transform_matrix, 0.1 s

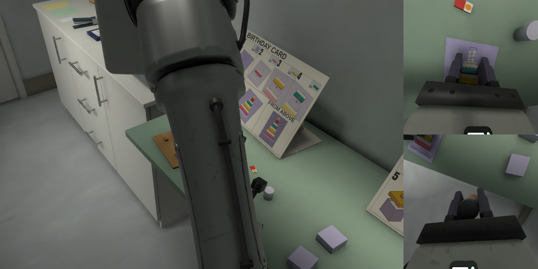R 147 -113 137, 21 54 -82, 93 -37 0, 28. L 131 164 22, 45 25 -86, 48 -87 0, 35. Base. Camera 82 -643 825, -4 79 -62, 100 5 0
right matrix: 0.303 0.929 0.214 0.147 0.757 -0.371 0.538 -0.113 0.579 -0.001 -0.816 0.137; gripper: 0.028
left matrix: 0.750 0.485 0.450 0.131 0.415 -0.875 0.250 0.164 0.515 -0.001 -0.857 0.022; gripper: 0.035
base: 0.000 0.000 0.000

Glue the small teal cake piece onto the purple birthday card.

right matrix: 0.303 0.929 0.214 0.147 0.757 -0.371 0.538 -0.114 0.579 -0.001 -0.816 0.138; gripper: 0.000
left matrix: 0.750 0.485 0.450 0.131 0.416 -0.875 0.249 0.164 0.514 0.001 -0.858 0.020; gripper: 0.046
